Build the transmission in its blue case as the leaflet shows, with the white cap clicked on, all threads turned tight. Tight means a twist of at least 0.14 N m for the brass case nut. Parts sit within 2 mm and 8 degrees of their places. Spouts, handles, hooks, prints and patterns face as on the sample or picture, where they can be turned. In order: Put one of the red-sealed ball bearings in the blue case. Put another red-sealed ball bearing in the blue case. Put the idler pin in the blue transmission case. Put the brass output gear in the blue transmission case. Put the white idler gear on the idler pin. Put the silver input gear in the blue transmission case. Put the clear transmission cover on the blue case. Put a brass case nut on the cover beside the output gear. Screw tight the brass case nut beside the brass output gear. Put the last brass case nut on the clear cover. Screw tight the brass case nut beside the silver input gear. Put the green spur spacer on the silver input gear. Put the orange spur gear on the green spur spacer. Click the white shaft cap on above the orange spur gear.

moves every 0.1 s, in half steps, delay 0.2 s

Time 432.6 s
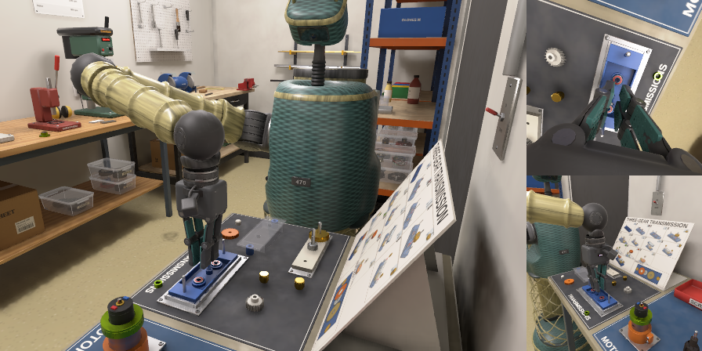C519 R474595406500600498409500540011e394517495

R500502500
R501510501
R501520501
R500524500
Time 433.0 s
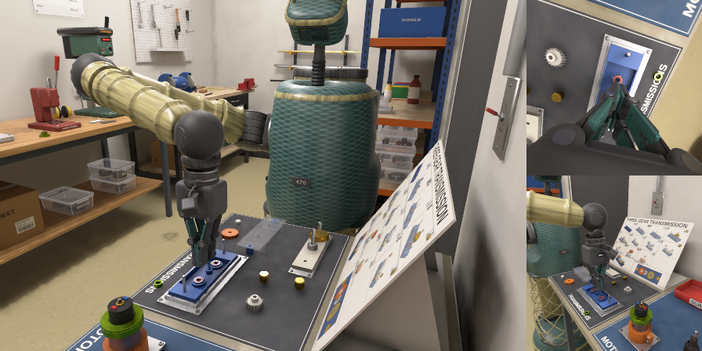C519 R474595406500600498409500540000e394517495

R499528499
R499528499
R499532499
hold
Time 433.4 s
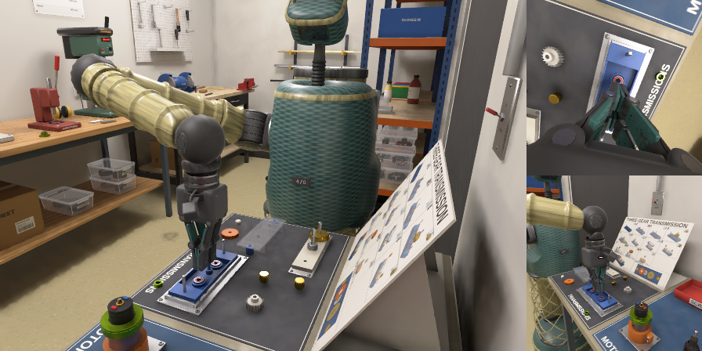C519 R474597406500600498408501540000e394518494

R499532499
hold
hold
R500514500
R500496500
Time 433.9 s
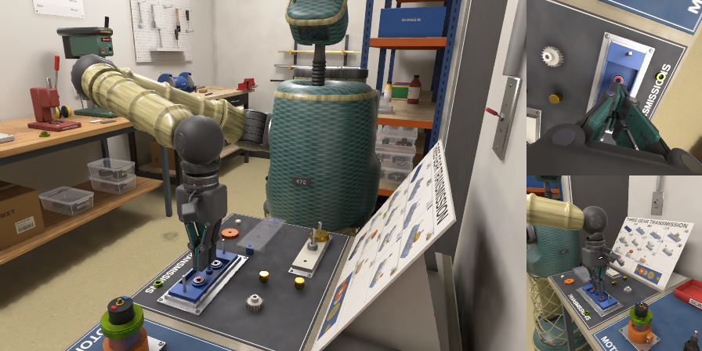C519 R474597406500600498409501540000e394518494

R503480503497500503500
R510462507493502504500
R533452520485504508500
R556452534479504511540e515454514
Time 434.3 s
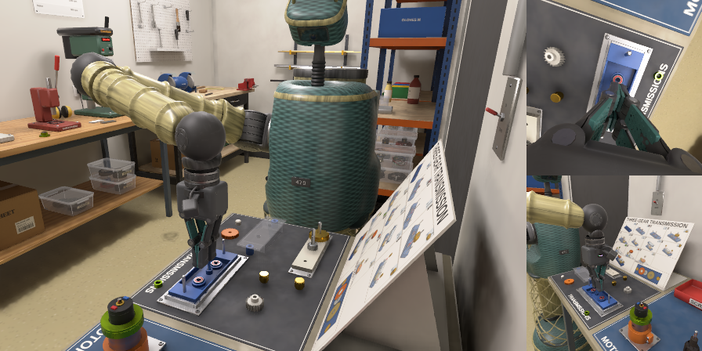C519 R474594406499600497409500541000e394517495

R574460544475506512500e524450506
R582472550475506512500
R586480551474506514500
R586484551474506514500
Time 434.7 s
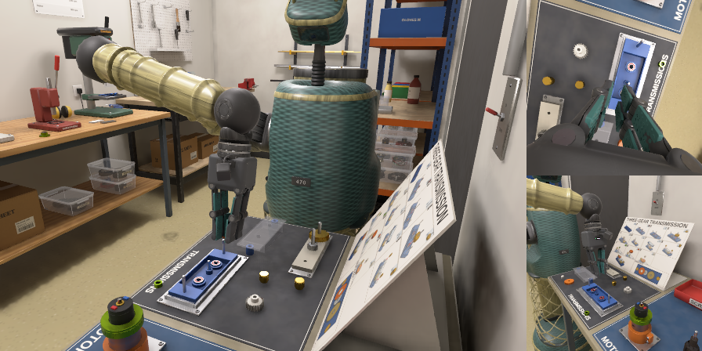C519 R487585414490598480410500544029e398507497

R585488553475506512500
R585492553475506512500e585440471
R588496552475508515500e602438462
R588502552475508515500e616438458
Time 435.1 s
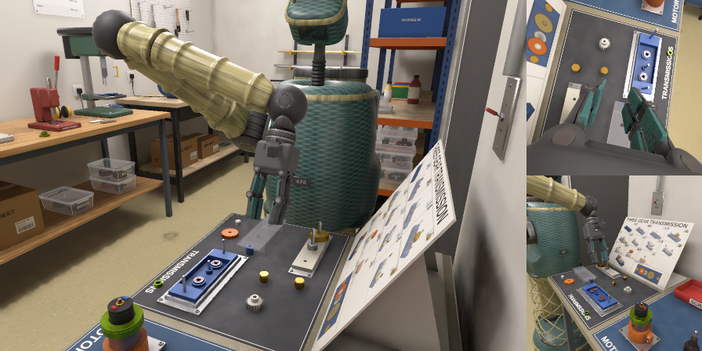C519 R506582426479590462413500548040e411492494

R588506552475506515500
R585510550476506513500
R572518543479506513500
R558524535483504512500
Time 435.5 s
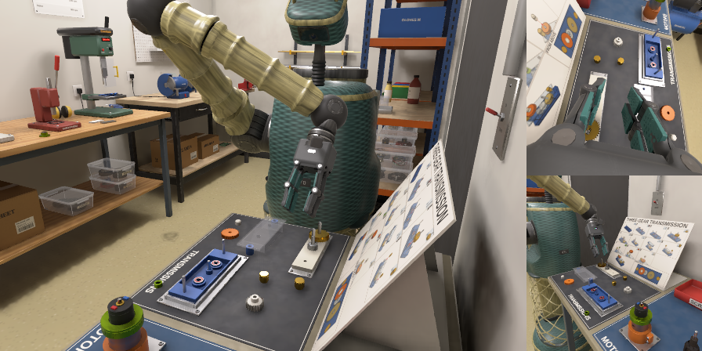C519 R524582437467578446415500553040e437478486

R536524520489502506500
R516520509494502503500
R502512504
hold
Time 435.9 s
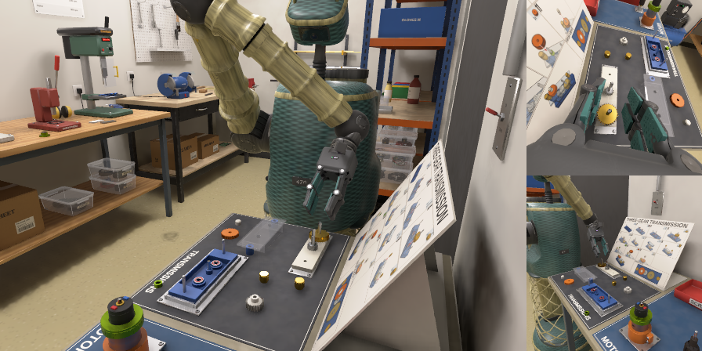C519 R535587444460568439417500555040e463472479

R500500500
hold
hold
hold
